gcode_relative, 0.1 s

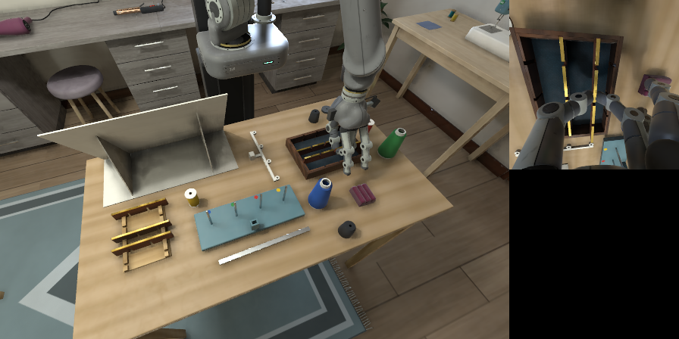R 477 223 860, 15 -1 -99, 99 3 14, 0, tips 0 -12 175, 30 95 176, 0 10 178, -30 94 176. Camera 855 -185 1418, -55 18 -81, 32 95 0

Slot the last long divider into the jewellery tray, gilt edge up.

G91 G1 X-0.2 Y0.0 Z-3.6
